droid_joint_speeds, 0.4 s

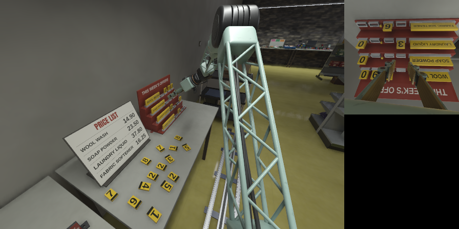R joints 26 44 83 66 47 78, 1032 -240 223, 61 44 -65, -54 84 7, 48. Torso joints 38. Base. Head -23 32. Camera 62 175 689, 78 -33 -53, -39 -92 0

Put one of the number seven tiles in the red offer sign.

[-0.29, -0.27, 0.38, -1.00, -0.27, 1.05, 0.73, 0.000, 0.000, 0.000, 0.000, 0.00, 0.00]
